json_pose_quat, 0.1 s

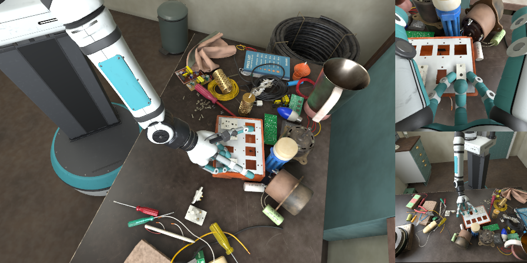R 631 451 74, 40 64 -65, 21 -76 -62, 90, tips 0 -118 127, 111 -37 129, 12 15 150, 12 -17 93, -18 -6 149. Camera 821 240 723, -43 23 -87, 43 90 2
{"arm": {"position": [0.631, 0.451, 0.074], "rotation": [0.347, -0.908, -0.027, -0.232], "gripper": 0.090, "thumb": [0.000, -0.118, 0.127], "index": [0.111, -0.037, 0.129], "middle": [0.012, 0.015, 0.150], "ring": [0.012, -0.017, 0.093], "little": [-0.018, -0.006, 0.149]}}

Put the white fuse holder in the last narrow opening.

{"arm": {"gripper": 0.092, "index": [0.112, -0.037, 0.129], "middle": [0.013, 0.018, 0.150], "little": [-0.021, -0.007, 0.149]}}
